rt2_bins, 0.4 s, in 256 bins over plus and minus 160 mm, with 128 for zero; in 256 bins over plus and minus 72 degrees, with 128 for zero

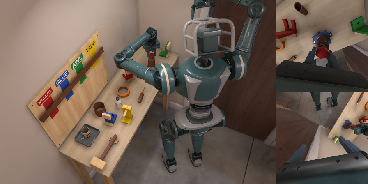R 395 -133 504, 0 0 -100, 0 100 0, 110. L 467 173 174, -1 0 -100, 19 -98 0, 39. Base. Camera -795 513 1421, 60 -10 -79, -23 -97 -4

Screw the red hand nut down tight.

0 128 128 128 128 128 128 0 128 128 128 128 128 37 189 128 128 128
